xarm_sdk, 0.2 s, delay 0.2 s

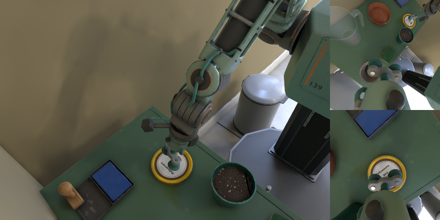R 547 -231 43, 28 -12 -95, -42 -91 -1, 40. L 526 176 232, 12 -47 -87, -87 -47 13, 40. Camera 770 14 639, -42 -48 -77, -71 70 -5
right.set_servo_cartesian([547.4, -231.1, 42.7, -179.3, -17.7, -24.9])
right.set_gripper_position(850)
left.set_servo_cartesian([525.9, 176.3, 232.3, 171.3, -27.8, -57.8])
left.set_gripper_position(850)

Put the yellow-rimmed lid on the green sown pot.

right.set_servo_cartesian([547.1, -231.3, 36.6, -179.2, -17.6, -25.0])
left.set_servo_cartesian([525.3, 175.8, 232.6, 171.3, -27.8, -57.8])
